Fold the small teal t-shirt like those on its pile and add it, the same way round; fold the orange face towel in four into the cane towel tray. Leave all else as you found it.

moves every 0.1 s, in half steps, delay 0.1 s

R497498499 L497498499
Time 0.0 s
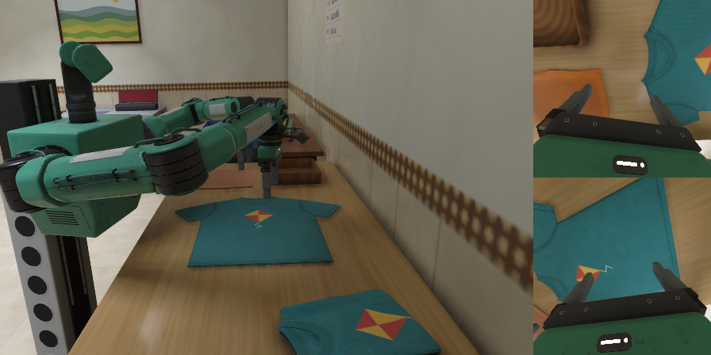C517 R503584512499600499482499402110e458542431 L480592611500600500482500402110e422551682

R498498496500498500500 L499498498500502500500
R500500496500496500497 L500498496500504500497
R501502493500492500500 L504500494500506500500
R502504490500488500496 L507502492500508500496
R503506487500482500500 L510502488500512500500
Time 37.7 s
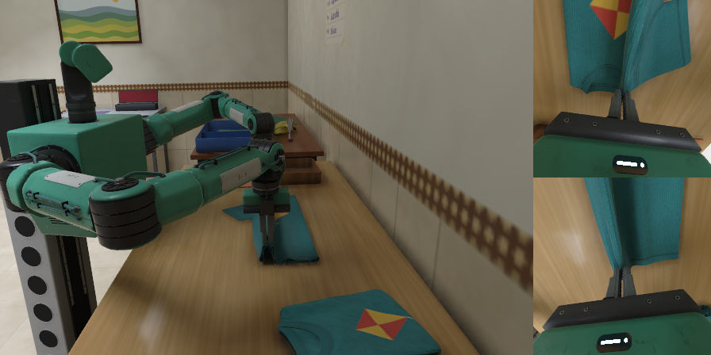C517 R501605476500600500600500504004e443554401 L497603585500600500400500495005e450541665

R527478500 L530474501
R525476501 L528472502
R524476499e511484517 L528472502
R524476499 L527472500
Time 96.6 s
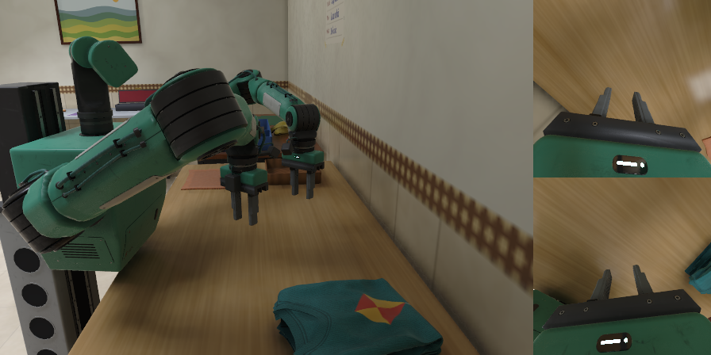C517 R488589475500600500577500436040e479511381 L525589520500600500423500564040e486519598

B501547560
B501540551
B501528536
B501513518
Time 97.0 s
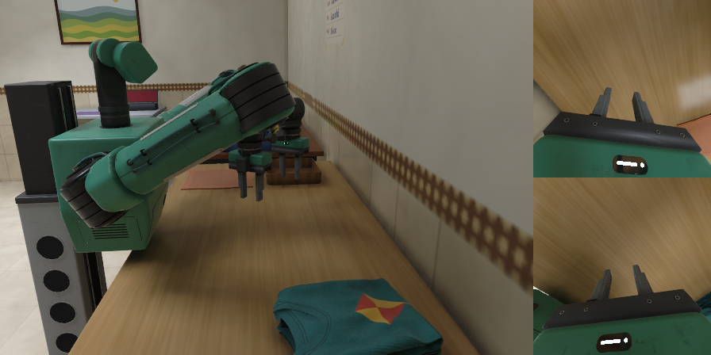C517 R489589511500600499587499450040e497511418 L518589562500600499413501550040e466519633

hold
hold
hold
L497500508500500500500
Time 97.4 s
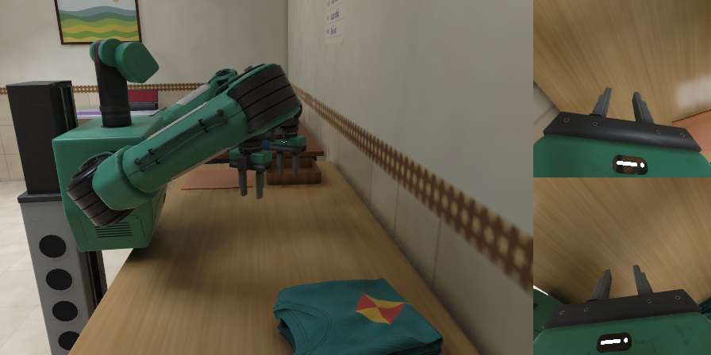C517 R489589513500600500587500451040e500511423 L518589564500600500413500549040e462519638

hold
L499498498
hold
hold
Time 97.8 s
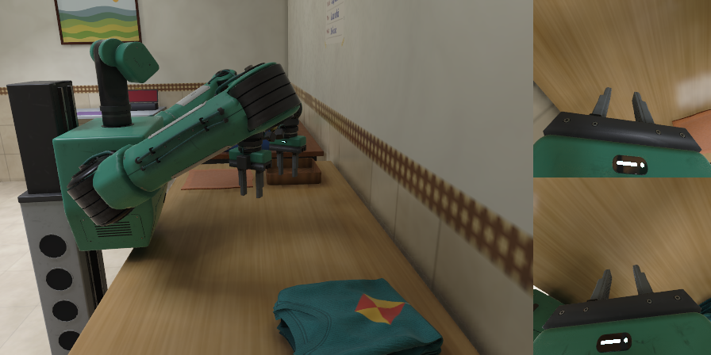C517 R489589514500600500587500451040e500511424 L518589565500600500413500549040e462519638

hold
hold
B500504505
B501513516
B502524530
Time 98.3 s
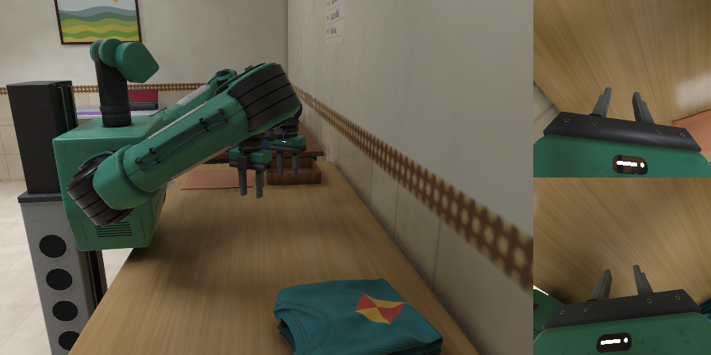C517 R489589515500600500588500452040e500511425 L517589566500600500412500548040e462519639

B502534543
B502542555
B502549564
B501554570
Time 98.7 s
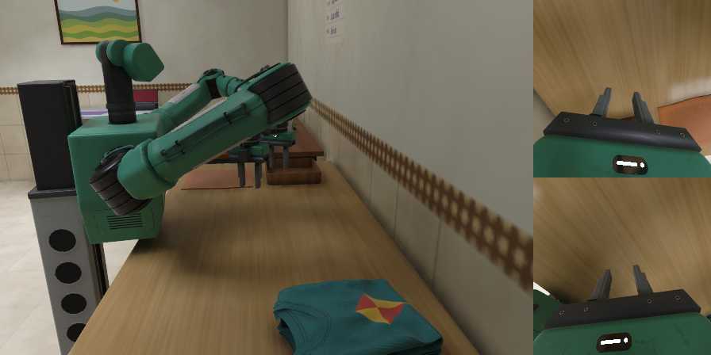C517 R487589540500600500593500463040e508511453 L509589594500600500407500537040e444519660

B501557574
B501558576
B501558575
B501555570
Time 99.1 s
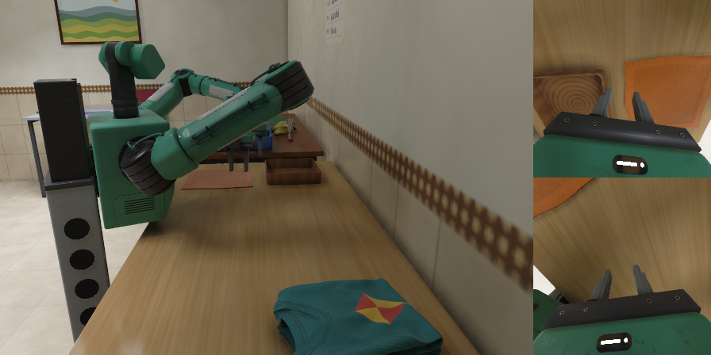C517 R474589584500600500599500484040e514511503 L483589641500600500401500516040e406519692

B502549564
B502542555
B502534544
B501524531
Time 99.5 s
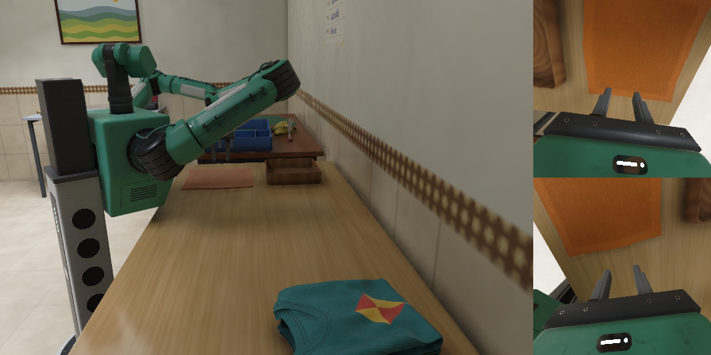C517 R454589620501600500600499503040e510511548 L453589678501600499400501497040e368519712

B501513518
hold
hold
hold
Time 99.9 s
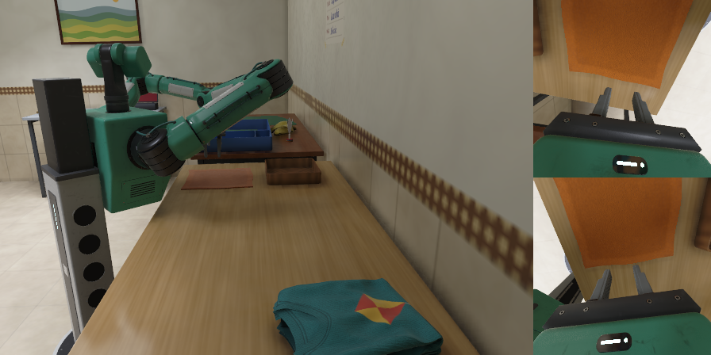C517 R447589630501600500600499509040e507511561 L442589689501600500400501491040e355519717

hold
hold
hold
hold
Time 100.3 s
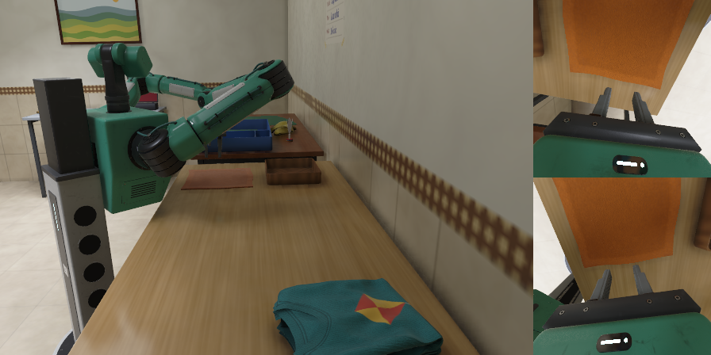C517 R447589630500600500600500509040e507511562 L442589688500600500400500491040e355519717

R502504495 L501502497
R502508495 L503508496
R503516492 L504516496
R506524490 L507524496
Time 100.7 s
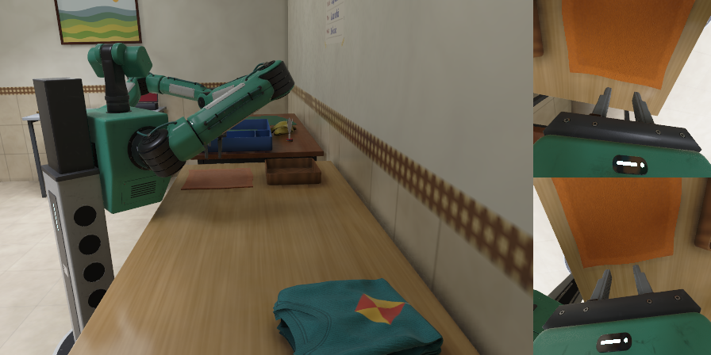C517 R448590630500600500600500509040e507512561 L442590688500600500400500491040e356520718

R507530487 L507530496
R507534487500502500500 L507532496500502500500
R505536488 L506534495
R505536488 L506536495e519512502
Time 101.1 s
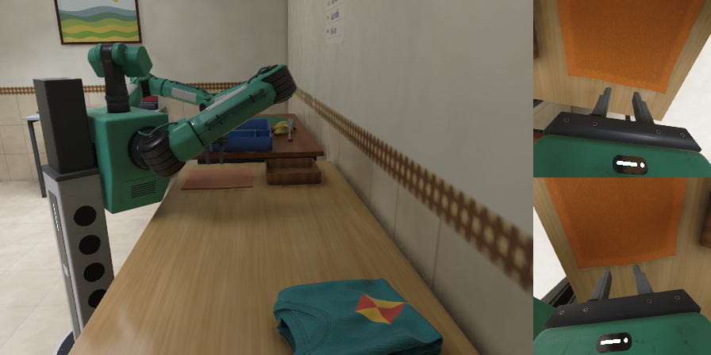C517 R449596628500600500600500508040e509515561 L444596688500600500400500492040e358523718

R504536491 L505536497e518510500
R505534493 L505534497
R504536494501502502500e506516504 L503534496
R502536495 L501534497500502500500
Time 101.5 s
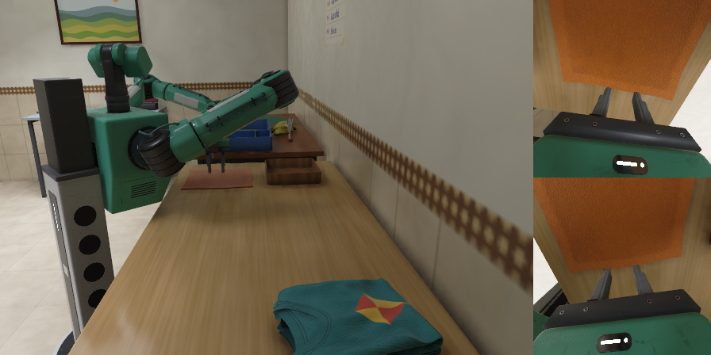C517 R450604626500600500600500508040e511519562 L446604687500600500400500492040e362525719

R500536496 L499534498
R500536496 L500536500
R500534496 L502532499
R498528496 L501526497
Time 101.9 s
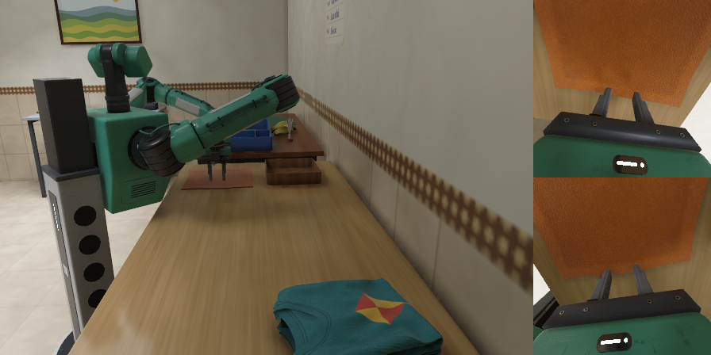C517 R451612625500600500600500507040e512523563 L446612687500600500400500493040e364529720

R499520498 L499518498
R499512498 L499512498
R499504498
R499500498 L499500498
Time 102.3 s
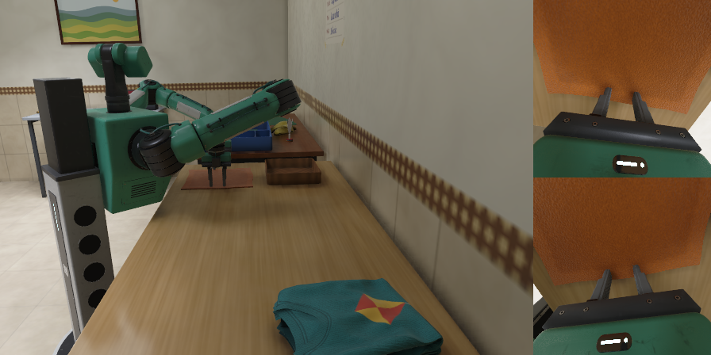C517 R451617625499600500600501507040e512526565 L446617687500600500400500493040e365532720

hold
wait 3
R499500498 L499500498
R499504498 L499504498
R499506498 L499506498
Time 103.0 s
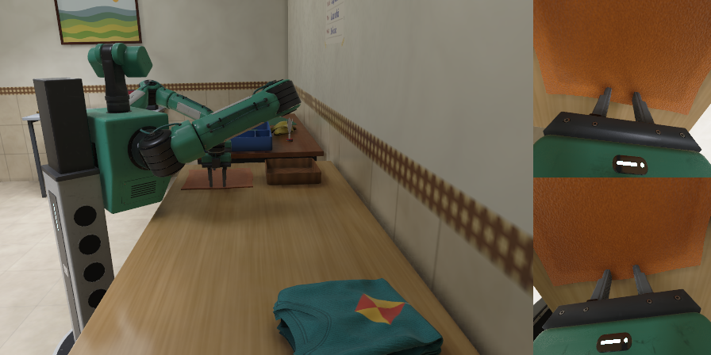C517 R451618625500600500600500507040e512526565 L446617687500600500400500493040e365532720

R499504498500500500497 L499506498
R499504498500500500509 L499506498
R499506498
hold
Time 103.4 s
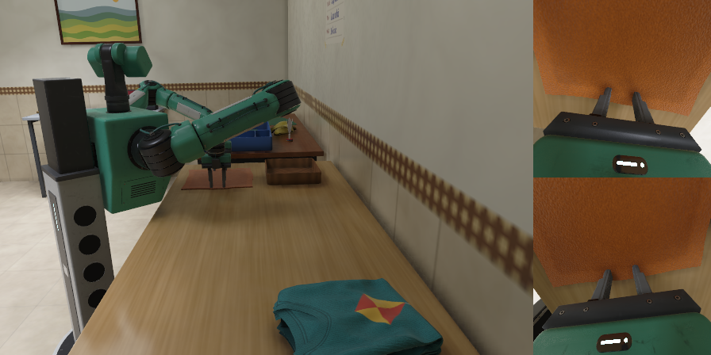C517 R451618625500600500600500507039e512526565 L446618687500600500400500493040e365532720

hold
hold
R499504498500500500497 L499506498500500500497
L499504498
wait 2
